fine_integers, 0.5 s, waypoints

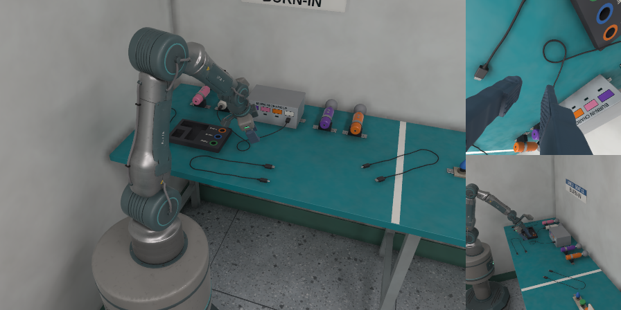R 541 97 889, 49 10 -86, 52 76 38, 32. Base. Camera -373 -735 1724, 55 57 -61, 71 -70 -1
54071,9682,88853,8721,25192,3683,3211,0,0,0

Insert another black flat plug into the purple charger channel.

51989,1329,85253,14785,25956,2890,3211,1,-1,0
